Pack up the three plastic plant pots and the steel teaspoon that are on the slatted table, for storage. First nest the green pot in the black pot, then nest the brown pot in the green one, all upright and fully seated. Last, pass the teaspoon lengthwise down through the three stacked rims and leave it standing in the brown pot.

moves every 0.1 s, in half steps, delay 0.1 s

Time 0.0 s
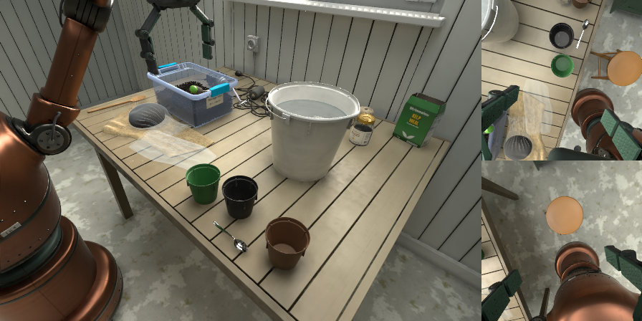C538 R392556309500600500431500427138e317520275 L468549398500600500431500427138e402525441

hold
L500508500499498498500
L499522498499492498500e511520528
L501548497498484494500e523540555
L503574497497474493500e534560577
R498498501 L505598496495466489500
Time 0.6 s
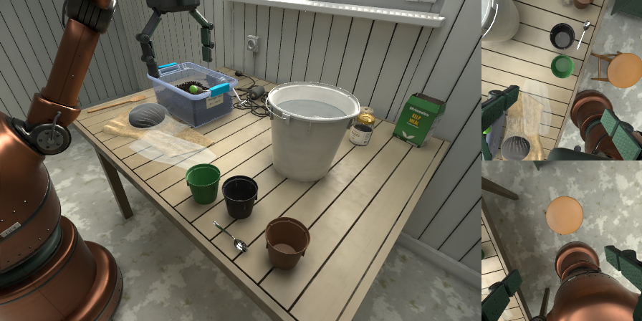C538 R392556309500600500431500427138e317520275 L468552397501600500434500425138e403527444

L506614493495460487500
L504624490494458485500
L504630490494456485500e496546564
L504632490494456485500e483530553
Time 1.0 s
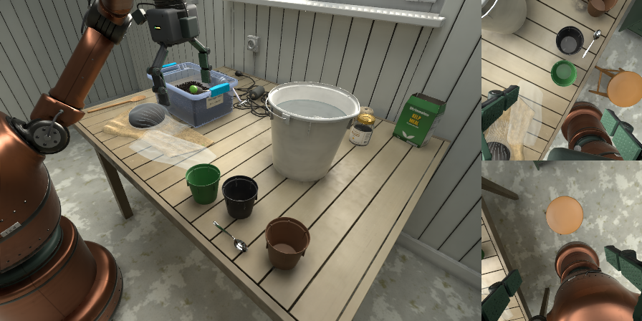C538 R392555309500600500431500427138e317519275 L469568397508600498450502414138e407537457

L505632491494456485500e484528545
L505632491494456485500e486526538
L505632491492456486500e487520531
L505628491492458486500e495522526
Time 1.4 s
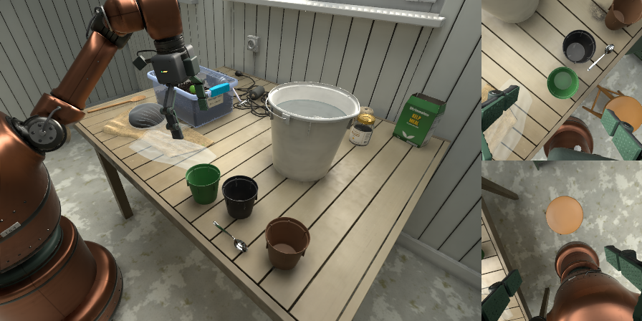C538 R392555309500600500431500427138e317519275 L470588396516599499472503404138e405542465

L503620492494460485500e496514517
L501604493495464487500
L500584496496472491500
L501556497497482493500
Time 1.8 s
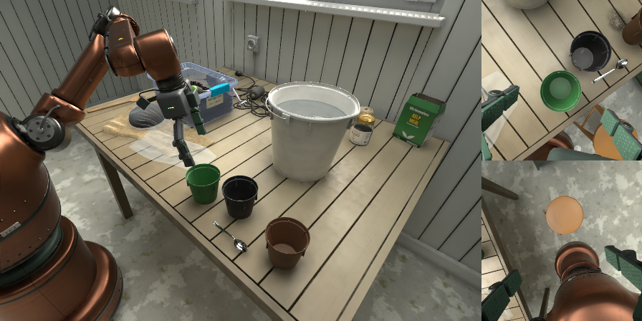C538 R392555309500600500431500427138e317519275 L471607394523597500494502400138e404544468

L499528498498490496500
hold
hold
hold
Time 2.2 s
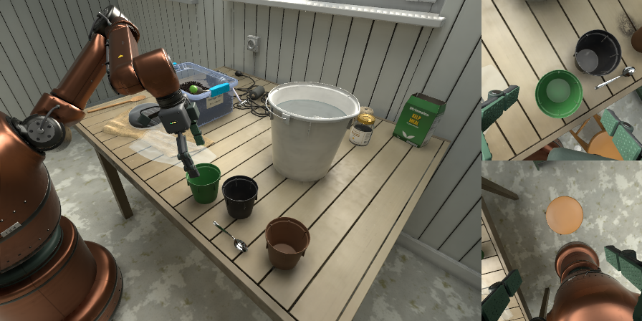C538 R392555309500600500431500427138e317519275 L471614394526597501502501400138e404544467

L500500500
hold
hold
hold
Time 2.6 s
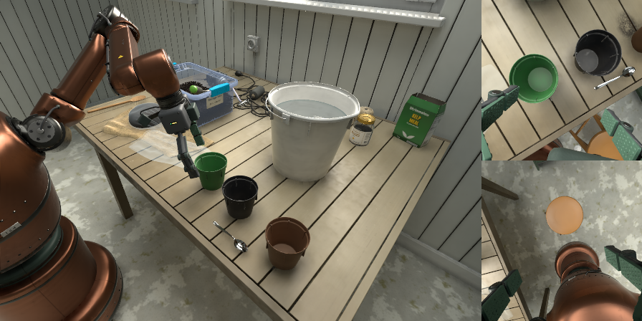C538 R392555309500600500431500427138e317519275 L471614394526597501503501400138e404544467

L499500503
L503508512
L508520525
L517540547
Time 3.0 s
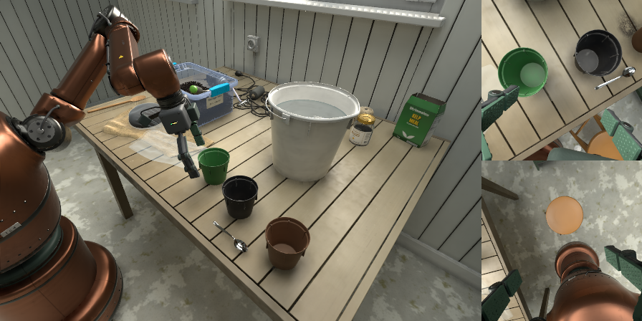C538 R392555309500600500431500427138e317519275 L472615394526597501502500400138e404544467

L524556564
L528564573
L529564575
L524556564
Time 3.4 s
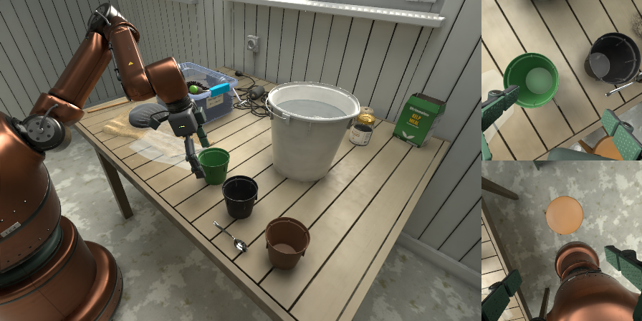C538 R392555309500600500431500427138e317519275 L475622402526597501502500400138e400542469

L519542551
L511526532
hold
hold
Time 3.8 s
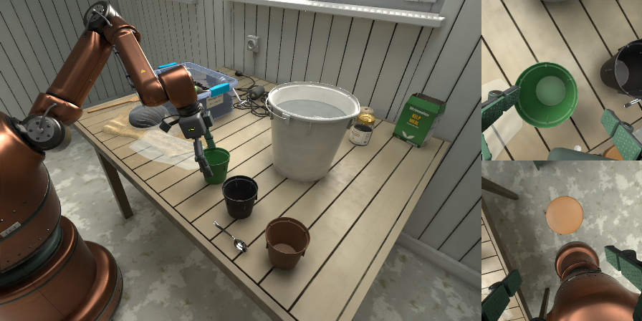C538 R392555309500600500431500427138e317519275 L478629411526597501503501400138e398542469

hold
hold
L499506498
L499502498
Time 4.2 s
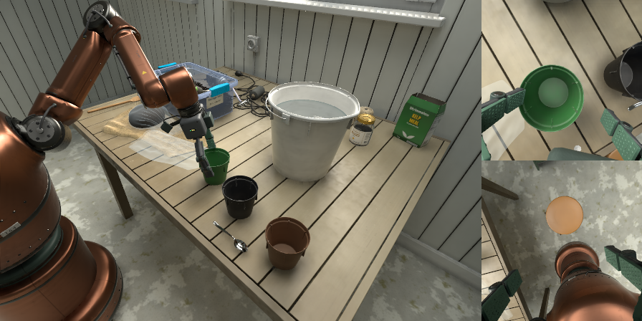C538 R392555309500600500431500427138e317519275 L478629412526597502503502400137e398541469

L499490498e497512514
L500472500e496522521
L503446512e488520524
L507434523e484522528
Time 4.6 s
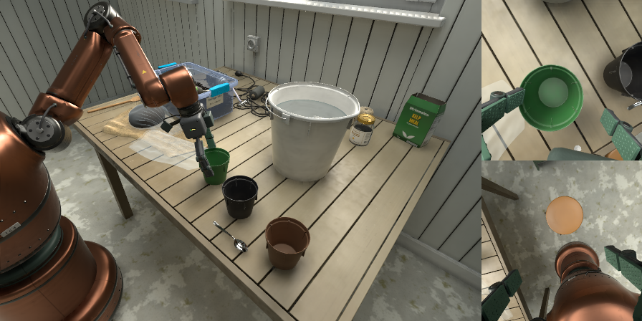C538 R392556309500600500431500427138e317520275 L478628412526597502503501400137e398543470

L508466529e489524526
L507516527e499520518
L506550519e506514508
L502556510
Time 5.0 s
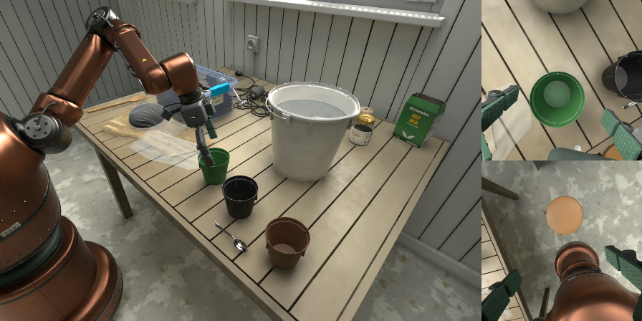C538 R392555309500600500431500427138e317520275 L480622416526597501502500400138e396546474

L500538504
hold
hold
hold
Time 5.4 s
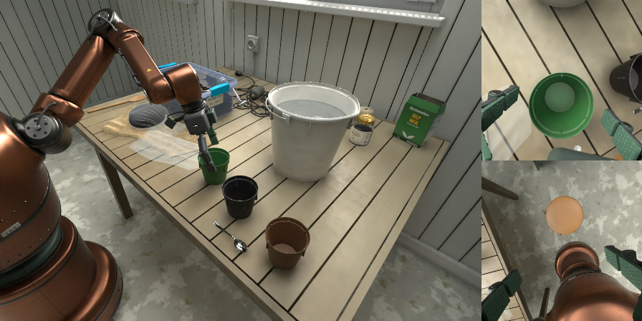C538 R392555309500600500431500427138e317520275 L480630417526597501502500400138e397547474

hold
hold
L500500500500500500460
L500500500500500500460
L500500500500500500460
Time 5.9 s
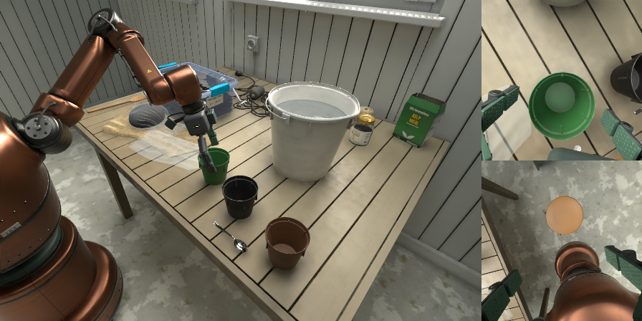C538 R392555309500600500431500427138e317520275 L480630417526597501503500400136e397547474

L500500500500500500462
hold
hold
hold
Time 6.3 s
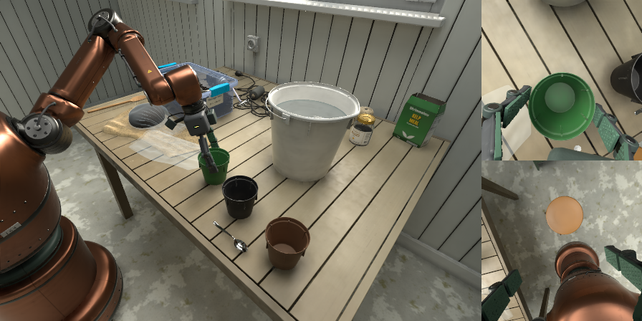C538 R392555309500600500431500427138e317520275 L480630417526597501502500400104e397547474

L498498501
hold
hold
L498488501
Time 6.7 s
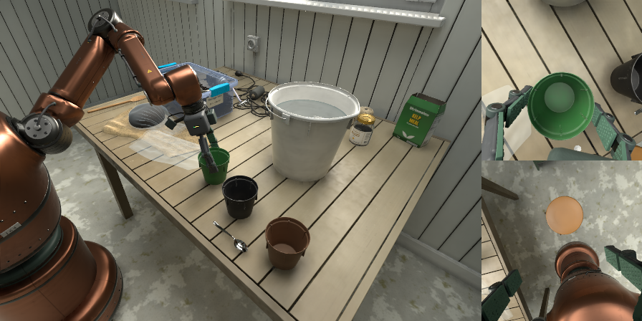C538 R392555309500600500431500427138e317520275 L480630417526597501502500400103e397547474

L500472500
L499440498
L499408498
L505382487
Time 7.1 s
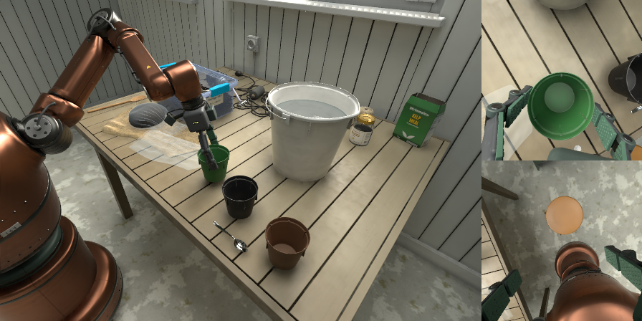C538 R392555309500600500431500427138e317520275 L480625417526597501503500400103e396547474

L517370467
L533382439
L551408410e618548462
L562436392
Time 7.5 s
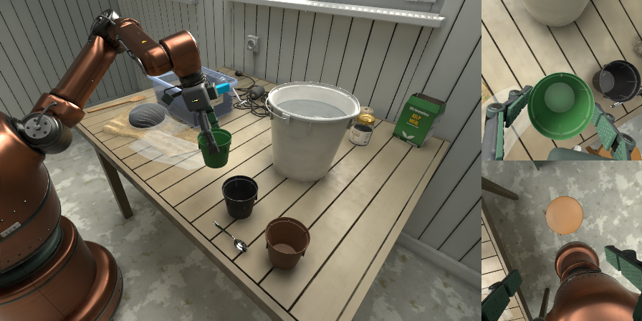C538 R392555309500600500431500427138e317520275 L483607412526597501502501400103e399547473

R500500500 L563456390
L560470395
L560478399497498499500e660644410
L561482397e648638387
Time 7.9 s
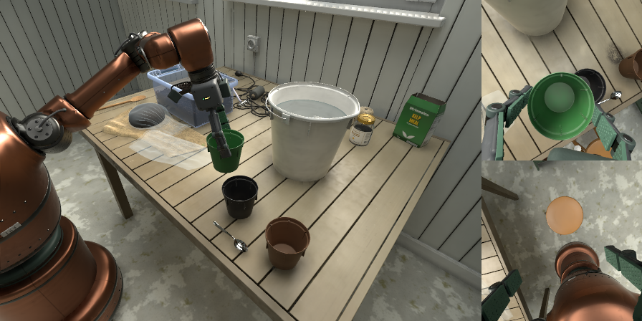C538 R392555309500600500431500427138e317519275 L492599395525597501502501400103e422560465

L554494406e610598394
L539512426e564546424
L521520452
L510518476
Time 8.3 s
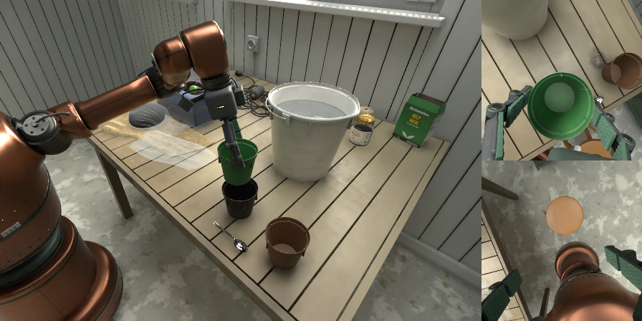C538 R392556309500600500431500427138e317519275 L501600383525597501503500400103e441577450

hold
hold
L499500498
hold
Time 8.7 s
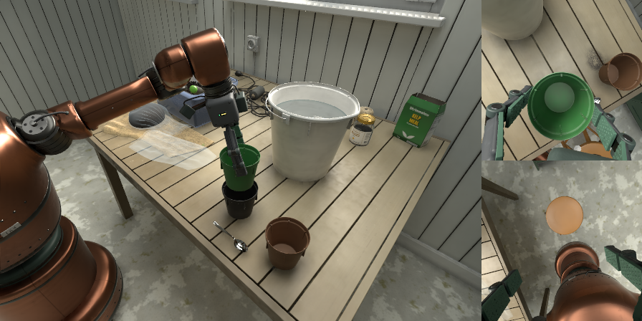C538 R392555309500600500431500427138e317519275 L502601380526597501503500400103e442577448

hold
hold
hold
L498496501
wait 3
L498500501
L498512501
L498528501
L498554501
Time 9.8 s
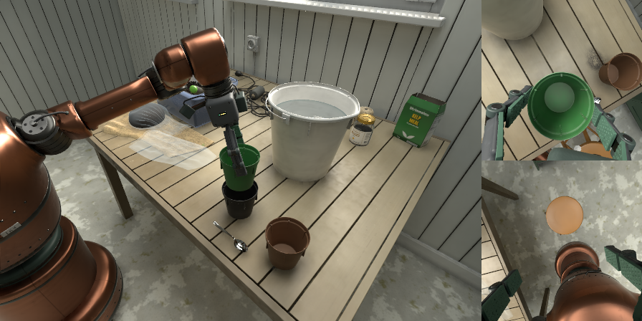C538 R392555309500600500431500427138e317520275 L501602381526597501503500400103e442577449

L500574500
L500582500
L500576500
L498560501
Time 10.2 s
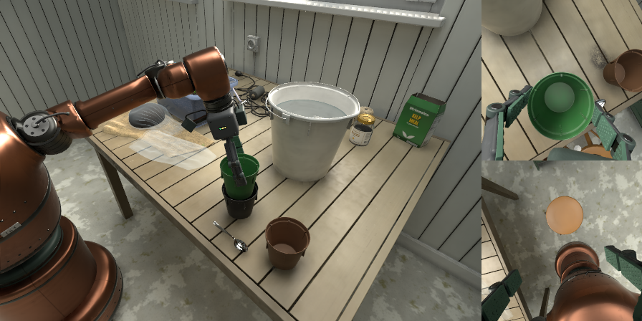C538 R392555309500600500431500427138e317520275 L502611381526597501503500400103e440577452

L498546501
L501528502
L504512505
L512504512
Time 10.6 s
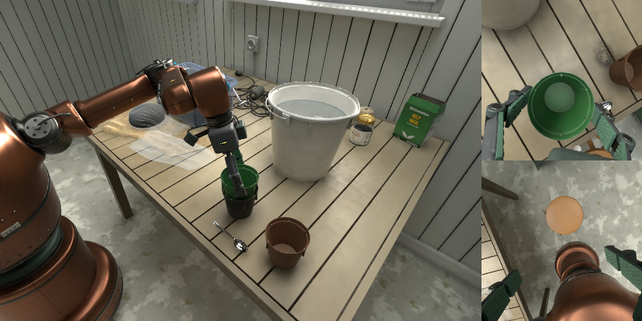C538 R392555309500600500431500427138e317520275 L502620381526597501503500400103e439577454

L517500521
L524498527
L528498532
L528498532
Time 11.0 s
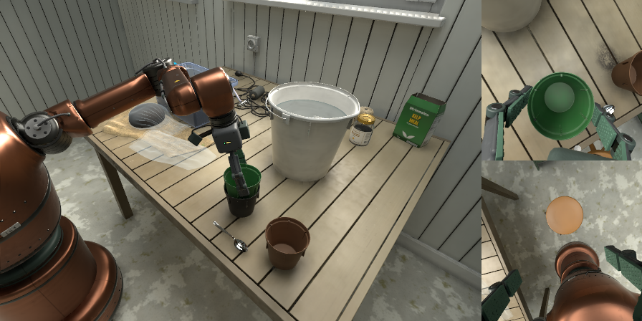C538 R392555309500600500431500427138e317520275 L504621383525597501503500400103e438577455

L525498529
L519500520
L512502512
hold
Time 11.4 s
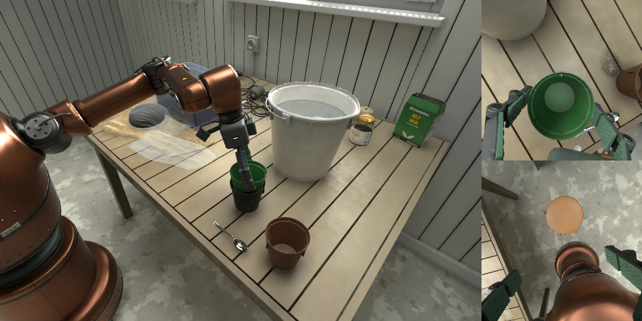C538 R392555309500600500431500427138e317520275 L508621388525597501503500400103e437576456

L502500504
hold
hold
hold
L500498500500500500535
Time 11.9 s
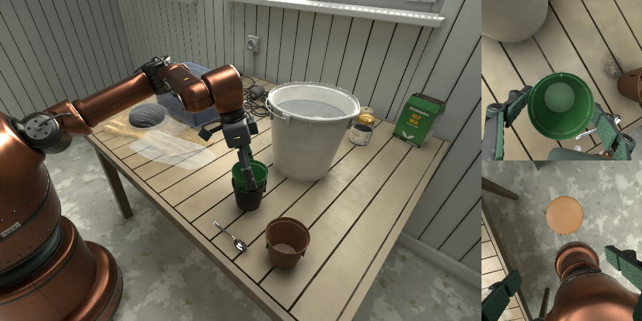C538 R392555309500600500431500427138e317520275 L509621388526597501503500400103e437576456

hold
L500496500
L498492501
L499482498500496500500
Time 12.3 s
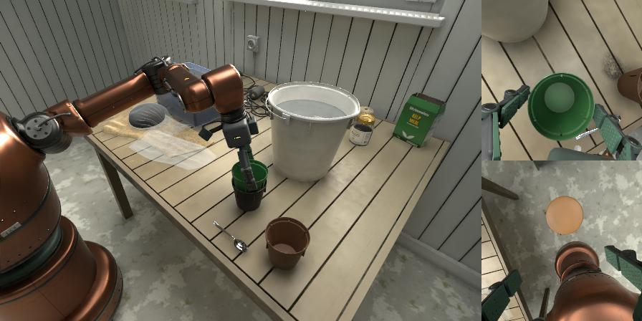C538 R392555309500600500431500427138e317520275 L509621388526597501503500400116e437576456

L501470493500492500500
L510454472500482500500
L519446451500472500500
L529458419500466500500e572552386
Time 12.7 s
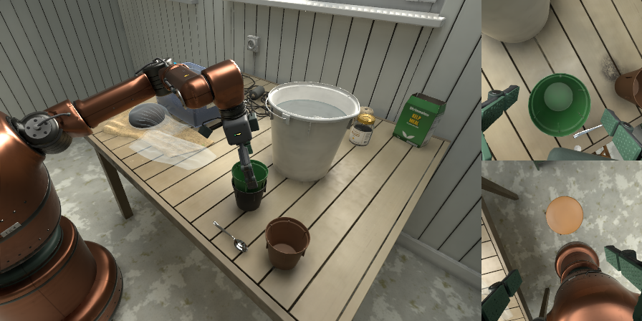C538 R392555309500600500431500427138e317520275 L509617388526597502506500400138e439577454

L538476393502464499500e569534363
L544494376502466499500e560514352
L547500368501466497500e545492352
L549504367501466497500e532478348
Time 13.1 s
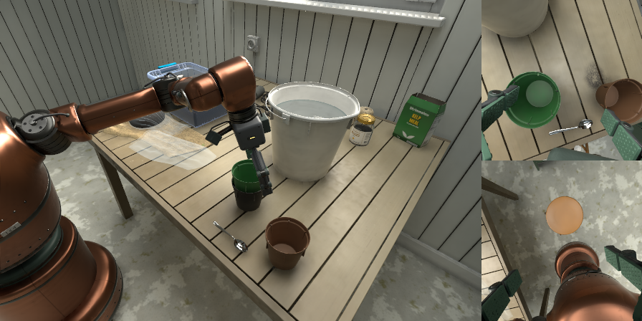C538 R392555309500600500431500427138e317519275 L515613374524597506524500403138e449584436

L548504370501466497500e522476344
L548504374501468497500e514482336
L544504382500470496500
L536504403500476496500
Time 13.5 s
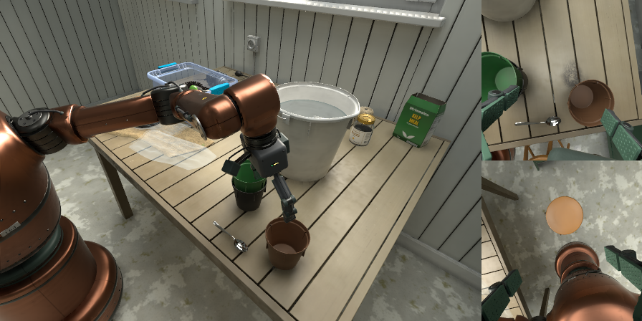C538 R392555309500600500431500427138e317519275 L522613354522597511541501409138e454581412

L526502427500482496500
L515500457500488496500
L508500477
hold
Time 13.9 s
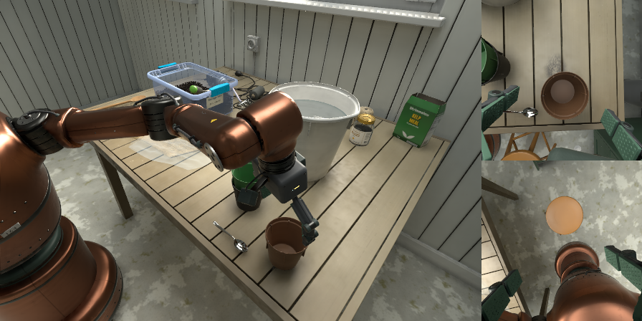C538 R392555309500600500431500427138e317520275 L527614341521597514551501414138e454580392

hold
hold
hold
hold
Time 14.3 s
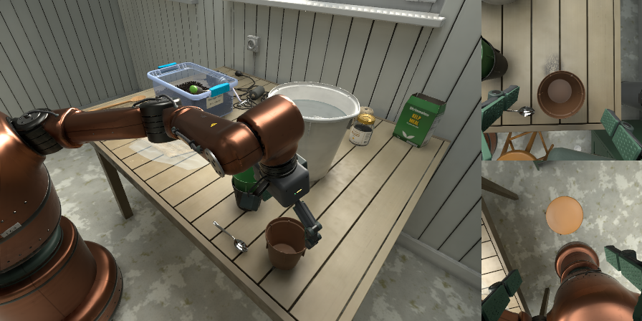C538 R392555309500600500431500427138e317520275 L528614340522597514552500415138e454580391

hold
L503516501
L503534503
L506562504
L509578505
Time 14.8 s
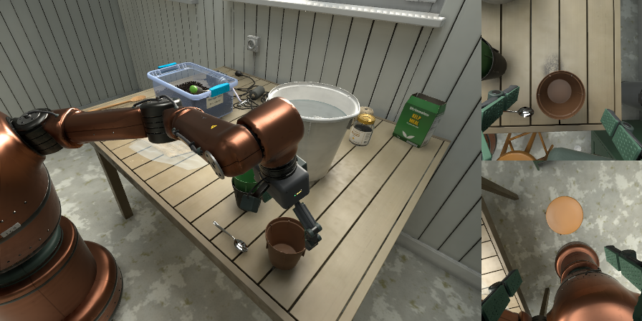C538 R392555309500600500431500427138e317520275 L528616340522596514552500415138e454581391

L509578505
L507564506
L503542503
hold
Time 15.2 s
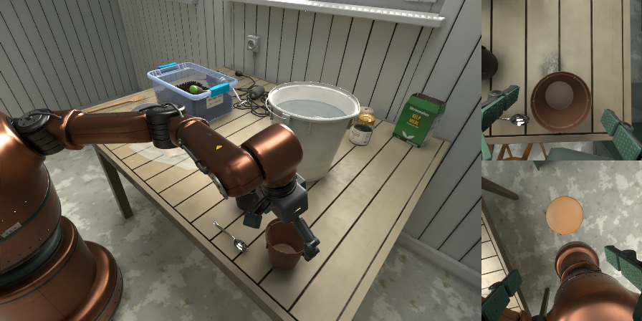C538 R392556309500600500431500427138e317520275 L529627341522596514552501415138e455587394

hold
hold
hold
hold
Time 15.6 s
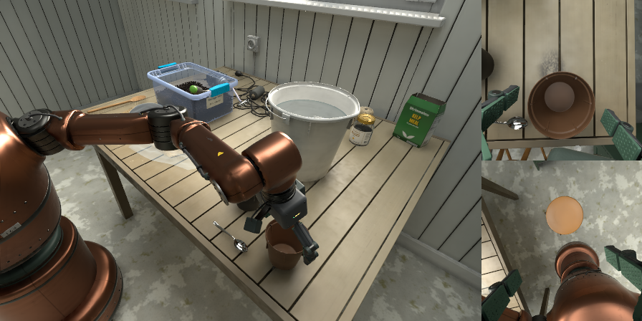C538 R392555309500600500431500427138e317520275 L530630341522596514552500415138e455588395

L500498500500500500460
L500498500500500500460
L500498500500500500460
L498498501500500500465
hold
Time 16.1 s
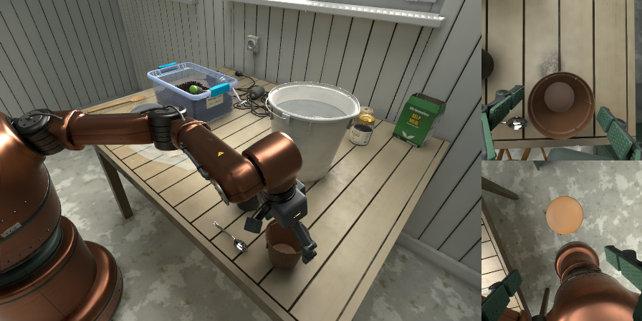C538 R392555309500600500431500427138e317520275 L530630341522597514552500415123e455588395

hold
hold
hold
hold
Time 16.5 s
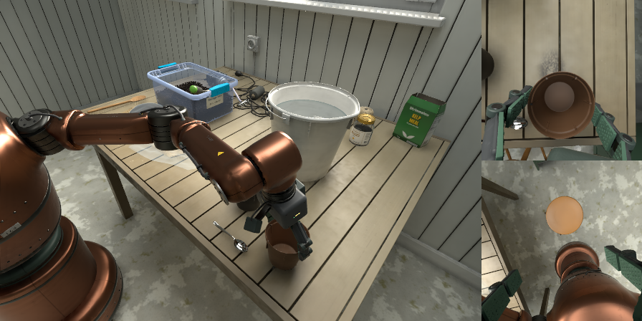C538 R392555309500600500431500427138e317520275 L530630341522597514552500415102e455588395

hold
L500490500500504500500
L500472500500508500500
L498442505500516500500e496468506
L494406511500524500500e494450511
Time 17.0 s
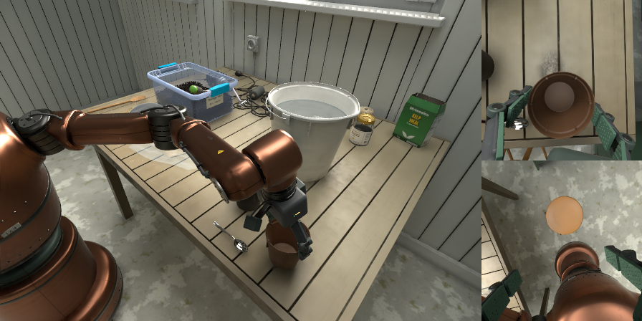C538 R392556309500600500431500427138e317520275 L530628341522597513550500414102e455588395

L487380525500534500500
L480366541500540500500
L471368562500546500500
L463376583500548500500
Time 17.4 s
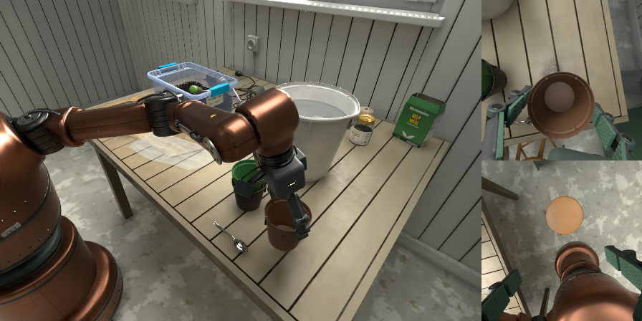C538 R392556309500600500431500427138e317520275 L528611345525596509535500406102e454580399

Re502500499 L454392603500548500500e480446625
L447412617501546502500e472454641
L442432628501544502500e464460649
L438448634500542504500
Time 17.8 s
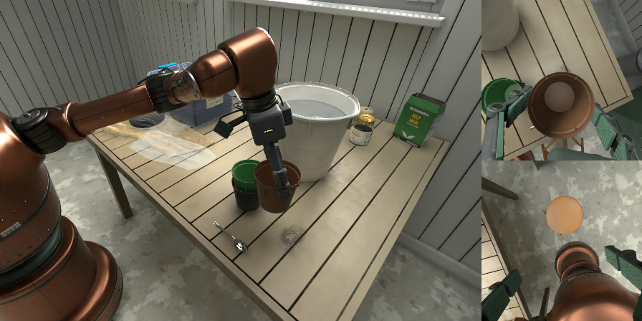C538 R392555309500600500431500427138e317520275 L521595360527596503510500400102e452573416

L437462636499540503500
L439470636501538502500
L446488615501534502500
L461508583501530502500
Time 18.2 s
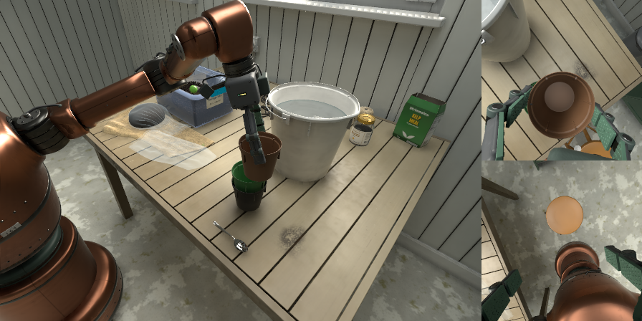C538 R392556309500600500431500427138e317520275 L512589380527596497488500401102e445570439

L476522547502522504500
L488522522
L493512509501506502500
hold
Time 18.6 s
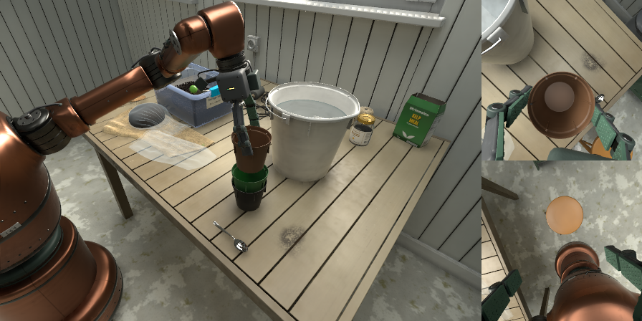C538 R392556309500600500431500427138e317520275 L508592388525597494477500403102e438569451

L498498501
hold
hold
hold
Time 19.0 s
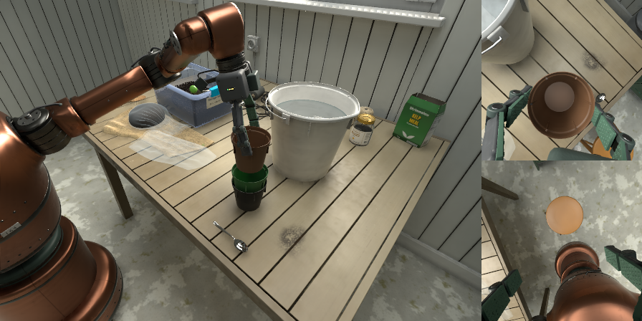C538 R392555309500600500431500427138e317520275 L508592388525597494477500403102e438569451

hold
hold
L499498498
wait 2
L500512500
L500530500
L498558501
L498578501
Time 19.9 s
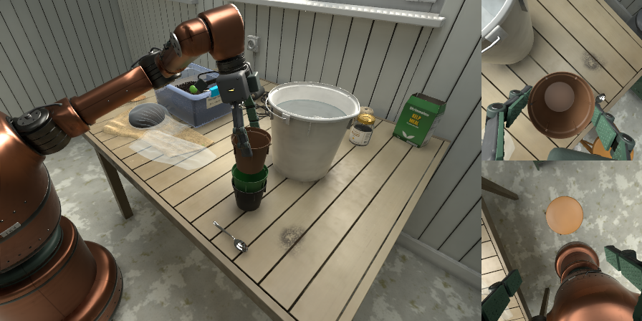C538 R392555309500600500431500427138e317520275 L508593388525597494477500403102e438569452

L498584501
L498578501
L498562501
L498546501
